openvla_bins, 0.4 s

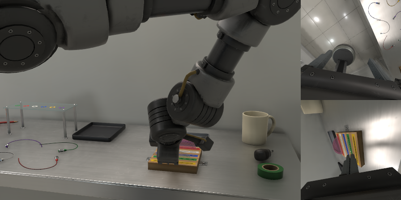R 54 131 857, 10 43 89, -10 90 -43, 0. L -576 -87 674, 1 98 20, 86 -11 51, 110. Camera 360, -1 -98 -20

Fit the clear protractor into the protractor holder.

129 113 131 76 132 137 1 128 128 128 128 128 128 255
